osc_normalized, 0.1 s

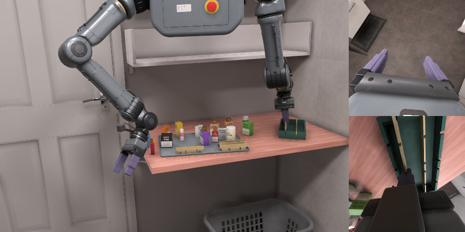R 443 -410 60, -1 -12 -99, -19 -97 12, 3. L -204 270 53, -59 33 -74, 70 67 -26, 94. Base. Camera -1236 -111 536, 95 17 -25, 16 -99 -4

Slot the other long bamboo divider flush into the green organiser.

[-0.001, -0.001, -0.011, 0.000, 0.000, 0.000, 1.00, 0.000, 0.000, 0.000, 0.000, 0.000, 0.000, -1.00, 0.000, 0.000, 0.000]
